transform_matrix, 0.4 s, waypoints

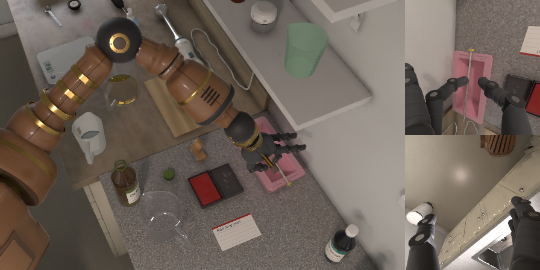R 435 -370 329, 0 0 -100, 0 100 0, 126, tips 0 -75 145, 23 74 147, 0 74 147, -23 74 147. L 611 558 165, 39 24 -89, -61 -66 -44, 15, tips 0 19 144, 23 -99 132, 0 -14 145, -23 -99 132. Camera 633 -111 1257, -18 53 -83, 94 34 1
right matrix: -1.000 0.000 0.001 0.435 0.000 1.000 0.001 -0.370 -0.001 0.001 -1.000 0.329; gripper: 0.126; thumb: 0.000 -0.075 0.145; index: 0.023 0.074 0.147; middle: 0.000 0.074 0.147; ring: -0.023 0.074 0.147
left matrix: 0.693 -0.609 0.386 0.611 -0.712 -0.660 0.238 0.558 0.110 -0.440 -0.891 0.165; gripper: 0.015; thumb: 0.000 0.019 0.144; index: 0.023 -0.099 0.132; middle: 0.000 -0.014 0.145; ring: -0.023 -0.099 0.132

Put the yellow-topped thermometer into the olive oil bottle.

right matrix: -1.000 0.000 0.001 0.435 0.000 1.000 0.002 -0.370 -0.001 0.002 -1.000 0.329
left matrix: 0.658 -0.624 0.421 0.623 -0.744 -0.624 0.238 0.569 0.115 -0.470 -0.875 0.143; gripper: 0.020; thumb: 0.000 0.021 0.144; index: 0.023 -0.102 0.129; middle: 0.000 -0.018 0.146; ring: -0.023 -0.102 0.129
